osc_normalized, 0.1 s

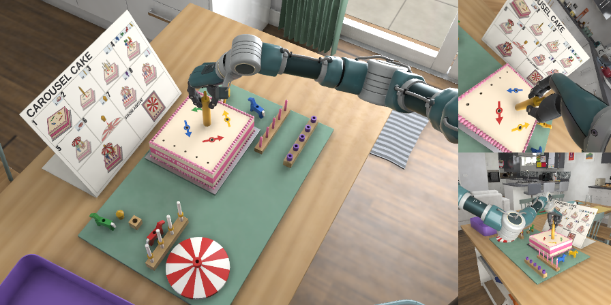R 516 -585 174, -2 -2 -100, 86 -52 0, 14, tips 16 31 124, 24 59 125, 6 60 126, -10 43 56, -22 42 51. Base. Camera 595 235 1143, -10 -56 -82, -99 17 0

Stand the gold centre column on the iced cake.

[0.000, 0.000, 0.000, 0.000, 0.000, 0.000, 0.83, -0.003, -0.069, 0.019, 0.008, 0.036, 0.011, 0.002, 0.045, 0.016, 0.000, 0.000, 0.000, 0.000, 0.000, 0.000, 0.000, 0.000, 0.000]
